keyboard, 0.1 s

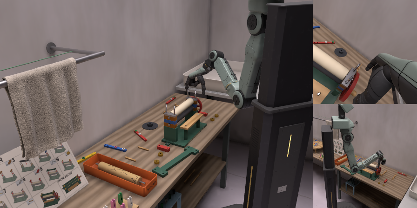R 227 649 1745, 0 100 0, -85 0 53, 64, tips 20 -1 149, 19 113 150, 8 53 90, -13 49 79. Base. Camera 866, -1 39 92, 100 3 0

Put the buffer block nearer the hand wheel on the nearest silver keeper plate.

> d14 f14 w19
